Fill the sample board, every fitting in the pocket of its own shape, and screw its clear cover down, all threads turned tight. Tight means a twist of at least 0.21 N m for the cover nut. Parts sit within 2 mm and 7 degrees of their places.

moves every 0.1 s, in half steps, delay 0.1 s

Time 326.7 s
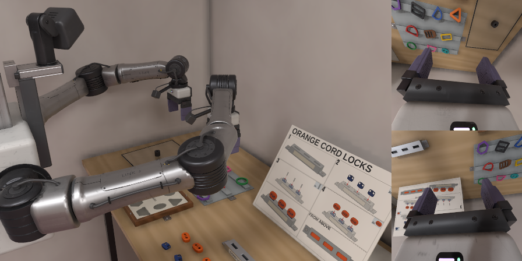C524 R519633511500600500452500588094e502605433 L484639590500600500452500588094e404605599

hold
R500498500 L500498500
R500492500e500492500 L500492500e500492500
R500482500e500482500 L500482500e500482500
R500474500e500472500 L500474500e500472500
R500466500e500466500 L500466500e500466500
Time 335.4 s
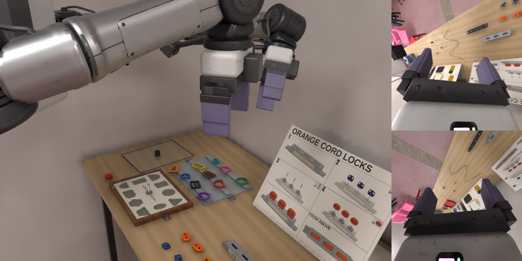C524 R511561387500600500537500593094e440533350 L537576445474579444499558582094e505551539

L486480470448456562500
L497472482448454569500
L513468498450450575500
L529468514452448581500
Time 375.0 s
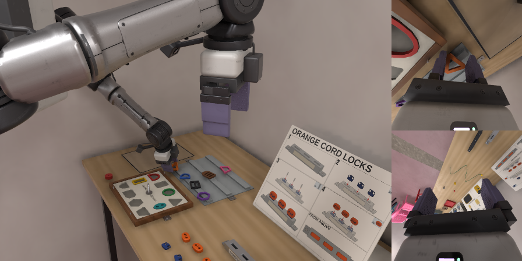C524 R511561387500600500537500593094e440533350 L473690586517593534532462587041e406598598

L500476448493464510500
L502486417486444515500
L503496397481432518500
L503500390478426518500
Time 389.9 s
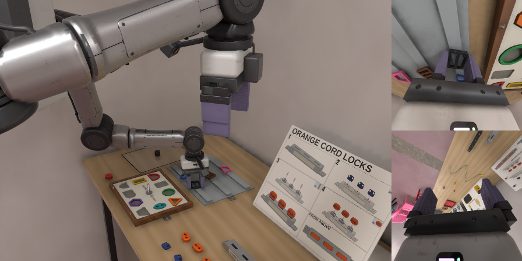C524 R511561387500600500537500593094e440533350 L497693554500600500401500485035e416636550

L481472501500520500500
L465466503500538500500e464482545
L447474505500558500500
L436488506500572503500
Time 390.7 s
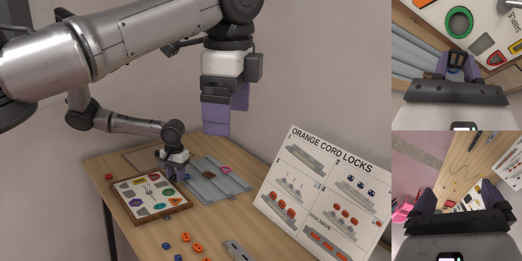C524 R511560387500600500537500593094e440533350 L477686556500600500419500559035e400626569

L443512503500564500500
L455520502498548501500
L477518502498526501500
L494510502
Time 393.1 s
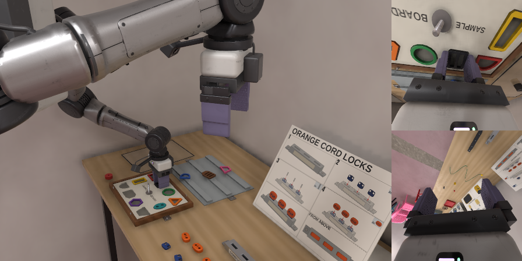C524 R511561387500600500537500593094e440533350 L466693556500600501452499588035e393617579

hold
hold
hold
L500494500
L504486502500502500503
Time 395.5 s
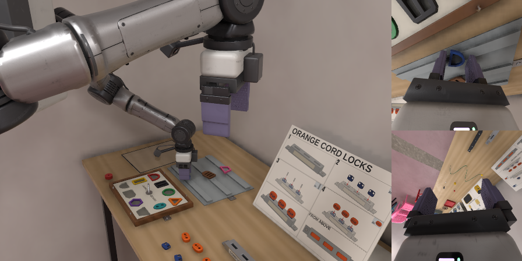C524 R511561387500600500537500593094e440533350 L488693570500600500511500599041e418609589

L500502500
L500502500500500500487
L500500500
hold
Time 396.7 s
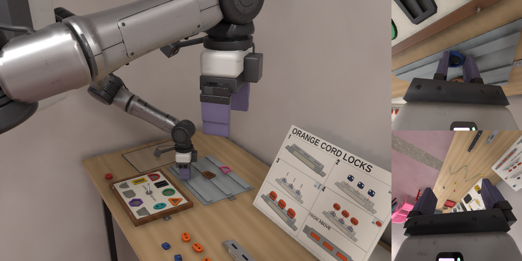C524 R511561387500600500537500593094e440533350 L488693570500600500511500599031e418610589

L482472496500480500500
L461466491500458500500
L442476485500440500500
L431490483500426500500
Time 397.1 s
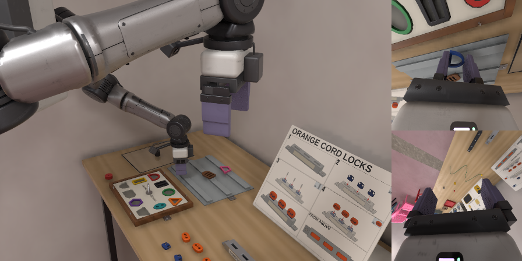C524 R511560388500600500537500593094e440533350 L482687569500600500490500599031e412608591

L427498481500420500500
L426500479500418500500
L427502481500418500500
L427502481500418500500
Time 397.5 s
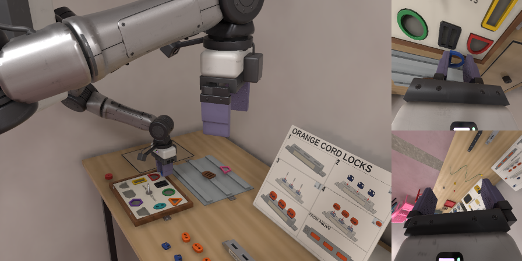C524 R511561387500600500537500593094e440533350 L467686565500600500436500577031e394613583

L427502481500420500500
L427502481500420500500
L427500481500420500500
L427500481500420500500
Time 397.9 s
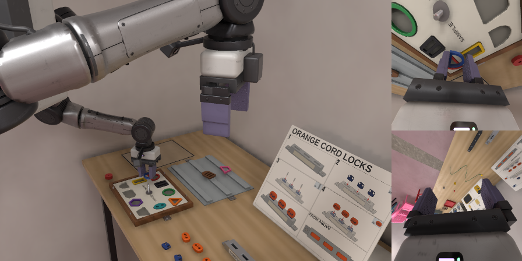C524 R511561387500600500537500593094e440533350 L451686561500600500404500527031e375618567

L427502481500420500500
L428506482500422500500e439500401
L440514484500432500500e454498415
L455520488500448500500
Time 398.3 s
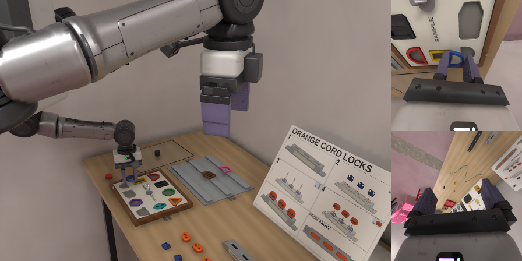C524 R511561387500600500537500593094e440533350 L436687557500600500405500469031e359620546

L475518493500472500500
L493512497
L501506502
hold
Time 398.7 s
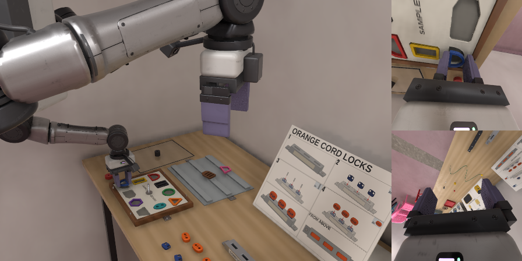C524 R511561387500600500537500593094e440533350 L431690555500600500412500452031e355620536

L500502500
hold
hold
hold
hold
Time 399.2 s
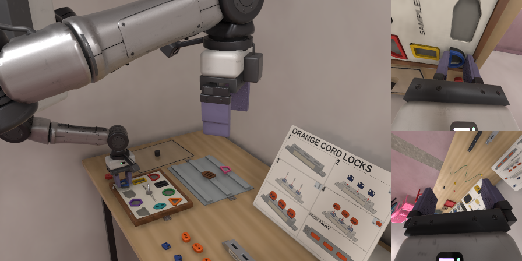C524 R511561387500600500537500593094e440533350 L431691556500600500412500452031e356620536

L502504499501498502500
L502510499
L500510497
L499508498
L500506500
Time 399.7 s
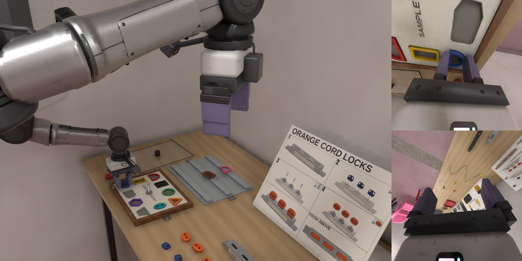C524 R511560387500600500537500593094e440533350 L431692555500600500412500452031e356621536

L500504500500500500510
L500502500500500500503
hold
hold
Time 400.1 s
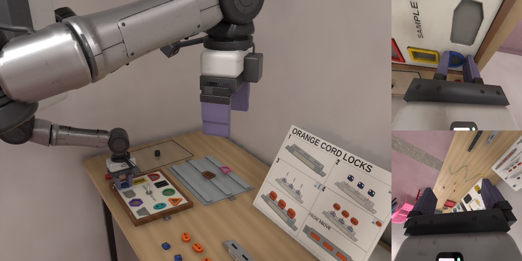C524 R511561387500600500537500593094e440533350 L431693555500600501412500452031e357621535

hold
hold
hold
L500494500
L503486500500500500509
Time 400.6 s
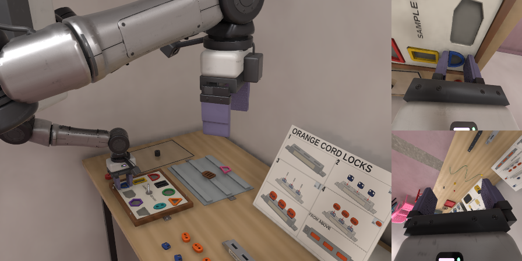C524 R511561387500600500537500593094e440533350 L431693555500600500412500452034e357621535

L519476506500502500500
L541470513
L570478519500504500500
L591490524500504500500
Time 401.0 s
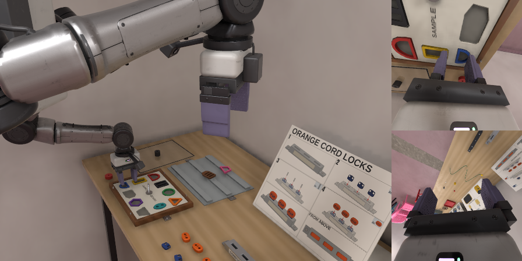C524 R511561387500600500537500593094e440533350 L437688557500600500412500453042e359622538

L600498527500506500500
L603500527500506500500e594532546
L601500529500506500500
L601498529500506500500
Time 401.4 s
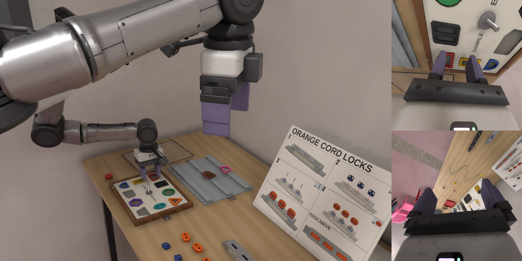C524 R511560387500600500537500593094e440533350 L459688563500600500410500456043e377630546

L602498526
L602500526500504500500
L600500527500506500500
L600500527500506500500
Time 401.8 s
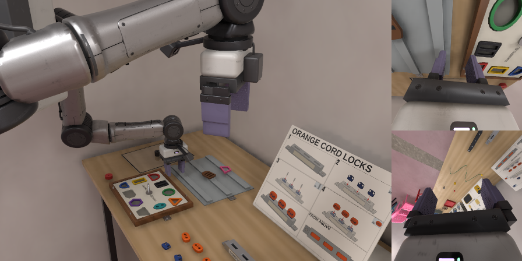C524 R511561387500600500537500593094e440533350 L481688568499600500408499460043e398634553

L601500529500506500500
L603498527502506499500e602488523
L601498529500506497500e600482520
L600500527499506498500e604476512
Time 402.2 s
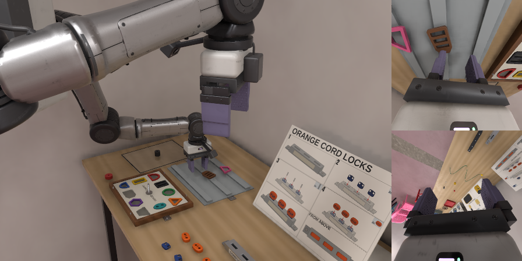C524 R511561387500600500537500593094e440533350 L503688574499600500407499464043e421633557

L599500525500506500500
L593502524
L573508519502504499500
L548516512
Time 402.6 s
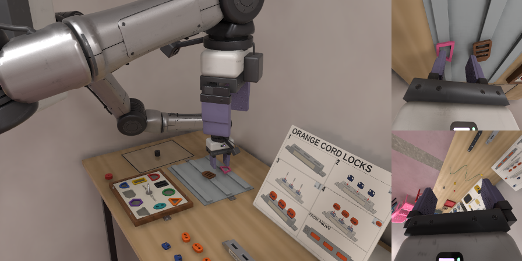C524 R511560387500600500537500593094e440533350 L523688580499600500406499467043e444627559

L522514507
L506508501
hold
hold
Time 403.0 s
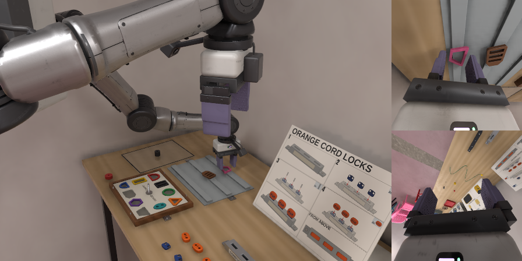C524 R511561387500600500537500593094e440533350 L528690581499600500405500468043e452623558

hold
hold
hold
L500510500
L499516498499502498500
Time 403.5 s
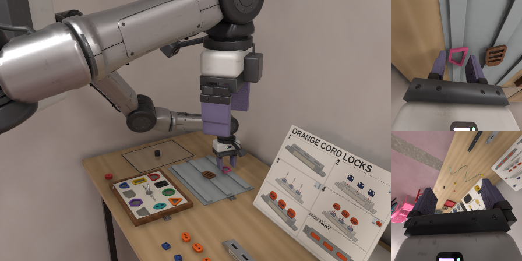C524 R511561387500600500537500593094e440533350 L527691581500600501405500468043e452623558

L500514497
L500508500
L501504502
hold
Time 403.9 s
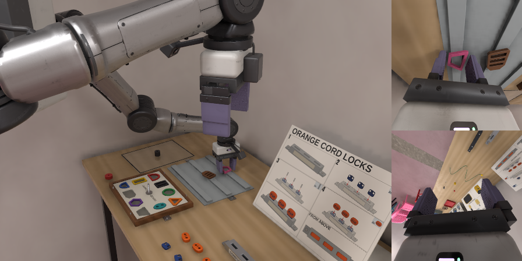C524 R511561387500600500537500593094e440533350 L527693581500600500405500469043e453623557

L500500500
L500500500500500500487
hold
hold
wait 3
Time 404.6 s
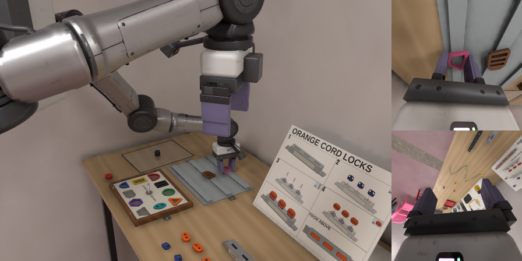C524 R511561387500600500537500593094e440533350 L528694581500600500405500469034e453623557

hold
L500500500500500500496
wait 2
L500492500
L498482497500502500500
L485470486500516500500
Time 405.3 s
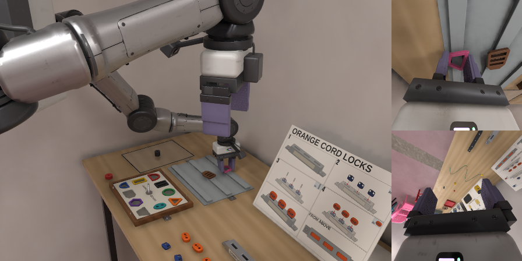C524 R511561387500600500537500593094e440533350 L528692581500600500405500469033e453623557

L469466473500536500500
L449476455500556500500
L435490443498572501500
L430498437498578501500
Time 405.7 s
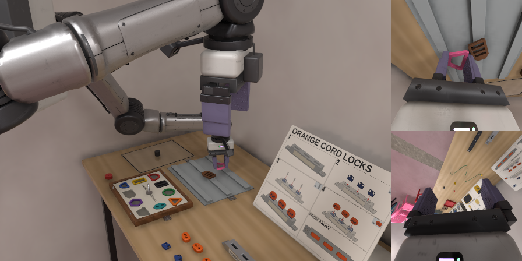C524 R511561388500600500537500593094e440533350 L520686574501600500400501500033e442627560

L430502437498580501500e426500533
L432502438500580500500
L430500439500580500500
L429500438498580501500
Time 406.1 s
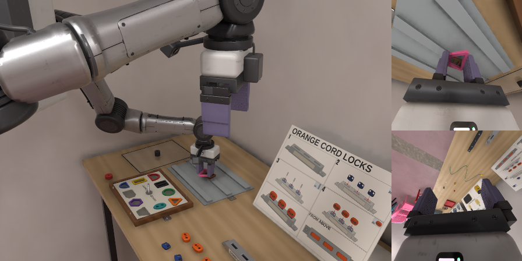C524 R511561388500600500537500593094e440533350 L505686561501600500417500555033e426627566

L430502437498582501500
L430502437498580501500
L430500437500580500500
L430500437500580500500
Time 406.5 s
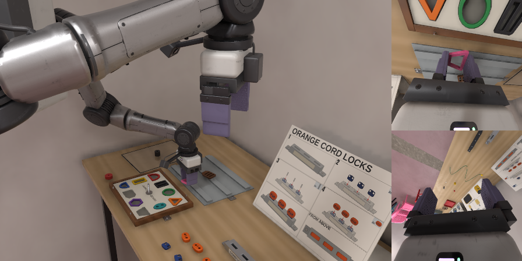C524 R511561387500600500537500593094e440533350 L490686547500600500462500592033e415624573

L432502438500580500500
L432502438500580500500
L430500439500580500500
L430500439498580501500
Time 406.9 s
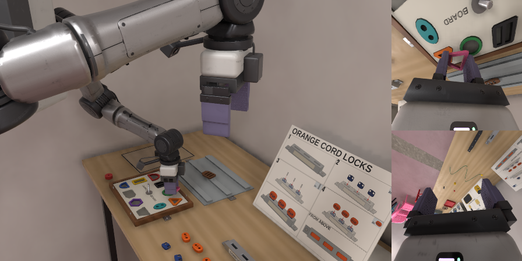C524 R511561387500600500537500593094e440533350 L475686534501600500520500598033e412619580

L432500438500580503500
L433502437500578500500
L434504439500576500500
L444512452500562500500
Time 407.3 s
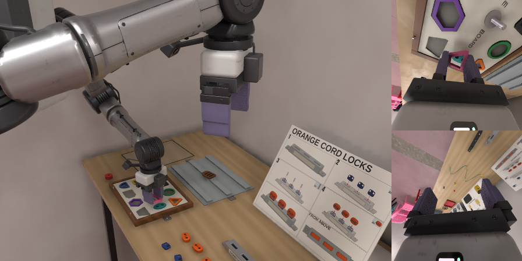C524 R511560387500600500537500593094e440533350 L460687521501600500572500570033e414616584

L461518466500544500500
L480518482498524501500
L494512495
L501506502500500500500
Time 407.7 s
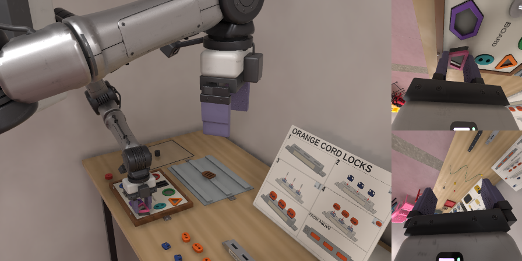C524 R511561387500600500537500593094e440533350 L453690514500600500588500547033e416617582

L503502500
L502502499
hold
hold
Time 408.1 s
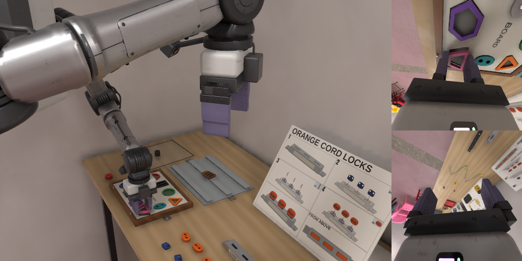C524 R511561387500600500537500593094e440533350 L453691515500600500588500547033e416617582

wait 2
L500506500500498500500
L500510503
L500510503
L500508500
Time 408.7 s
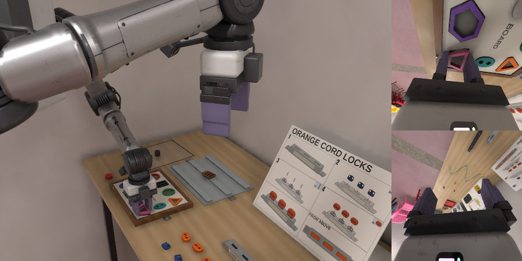C524 R511561387500600500537500593094e440533350 L453692515500600500588500548033e415617582

L500506500
L500504500501500502510
L500502500501500502503
hold
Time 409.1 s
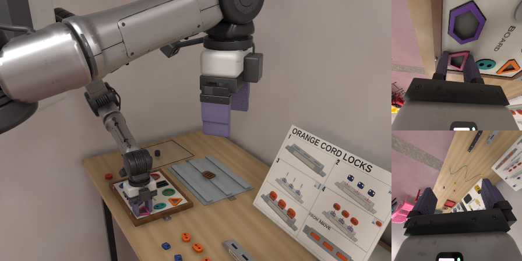C524 R511561387500600500537500593094e440533350 L453693515500600500588500548033e415618581

hold
hold
hold
hold
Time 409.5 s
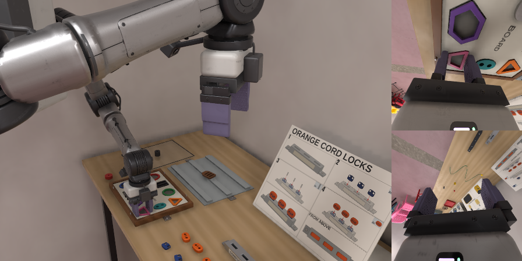C524 R511561387500600500537500593094e440533350 L453693515500600500588500548036e415618581

hold
L500494500
L502486503500500500509
L516476516500498500500
L532470531500496500500
L553478553500492500500
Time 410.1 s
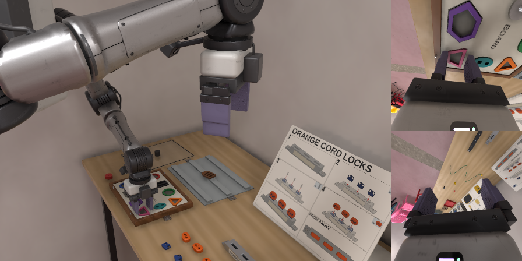C524 R511561387500600500537500593094e440533350 L454690516500600500587500548036e416616583

L569490569500490500500
L576498576500490500500
L579498576500490500500
L579500576500490500500
